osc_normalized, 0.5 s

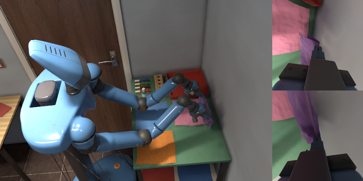R 768 28 968, 67 0 -74, 74 0 67, 2. L 769 226 968, 67 0 -74, 74 0 67, 3. Base. Camera 420 -967 2217, -5 72 -69, 99 -4 -11

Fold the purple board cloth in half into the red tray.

[0.097, 0.298, 0.012, 0.002, -0.107, -0.003, 0.97, 0.097, 0.295, 0.011, 0.000, -0.106, -0.008, 0.91, 0.000, 0.000, 0.000]
